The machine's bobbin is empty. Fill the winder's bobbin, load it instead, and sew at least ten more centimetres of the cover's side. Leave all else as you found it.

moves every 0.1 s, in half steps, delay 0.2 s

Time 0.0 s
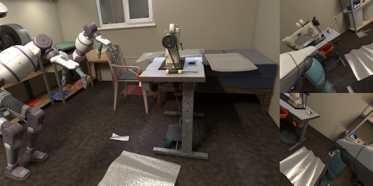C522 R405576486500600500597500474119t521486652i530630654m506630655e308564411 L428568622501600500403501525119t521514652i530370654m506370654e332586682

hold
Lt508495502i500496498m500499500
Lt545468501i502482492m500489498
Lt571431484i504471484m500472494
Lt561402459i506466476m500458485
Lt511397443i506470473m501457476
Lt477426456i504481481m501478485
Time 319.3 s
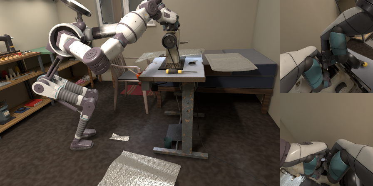C522 R552521586517565574597500477000t530555600i527553651m508555593e438550495 L555528592507600504412504548008t525463633i527425635m509444579e476520695

Ri499505503 L500496500
Ri498508504
Ri499506503 L500500500
Ri500502501
Ri500501500
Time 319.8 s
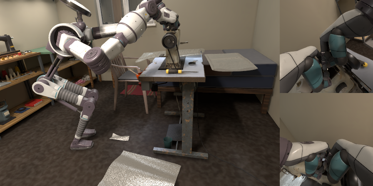C522 R552520587517564575597500477000t530554600i526559653m508555593e439550495 L555527592507600504412504548008t525463633i527425635m509444579e476520694

hold
Ri499500500
R500500500i499503501
R499498496i500502501
R496496491i499500500 L500500500498500501500
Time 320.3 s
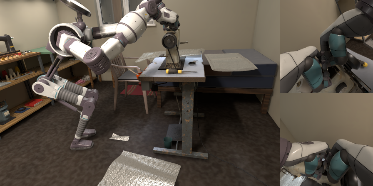C522 R552520587517564575597500477000t530555600i526559653m508555593e439550495 L555527592507600504412504548008t525463633i527425635m509444579e476520694

R494494484i500499500 L500504500
R491494479 L500506502
R491496477 L500506502500498500500
R491496477i500499500 L500504502t500490496
R493498480 L500504500498498500500
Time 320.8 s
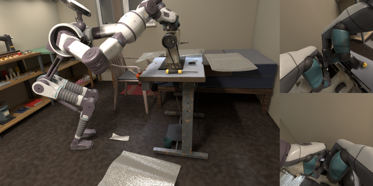C522 R551519584518564574597500477000t530555600i526560654m508555593e436549493 L554528592506600503412504548008t525463633i527425635m509444579e476521695

R495498485
R498500493 L501502502
hold
R500500500
hold
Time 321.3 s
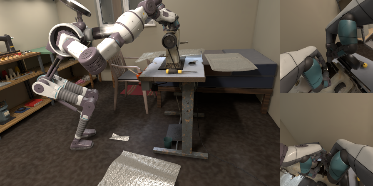C522 R549519580518564574597500477000t530554600i526560654m508555593e434549491 L554529592507600502412505547008t525462633i527425635m509444579e476521695

hold
Lt501495498i501504498
L500500500t499500500i500501500
Lt500501500i500499500
hold
